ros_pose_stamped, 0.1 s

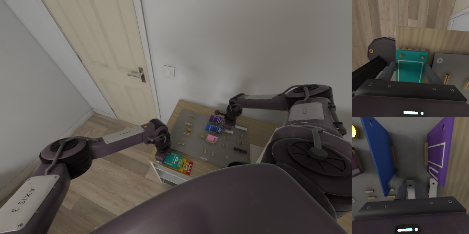R 387 -549 27, -1 0 -100, 69 -72 0, 19. L 383 -88 48, 0 0 -100, 68 -74 0, 79. Base. Head -26 52. Camera 124 -37 754, 56 -27 -79, -44 -90 0
right_pose: {position: {x: 0.3870, y: -0.5493, z: 0.0272}, orientation: {x: 0.927, y: 0.374, z: -0.003, w: 0.000}}
right_gripper: {position: 0.0191}
left_pose: {position: {x: 0.3829, y: -0.0877, z: 0.0475}, orientation: {x: -0.932, y: -0.363, z: 0.000, w: 0.001}}
left_gripper: {position: 0.0785}
base: {forward: 0.0000, left: 0.0000, turn_left: 0.000}
head: {pan: -0.450, tilt: 0.899}

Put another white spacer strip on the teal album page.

right_pose: {position: {x: 0.3873, y: -0.5493, z: 0.0271}, orientation: {x: 0.927, y: 0.374, z: -0.003, w: 0.001}}
right_gripper: {position: 0.0000}
left_pose: {position: {x: 0.3832, y: -0.0884, z: 0.0347}, orientation: {x: -0.932, y: -0.363, z: 0.000, w: 0.000}}
left_gripper: {position: 0.0687}
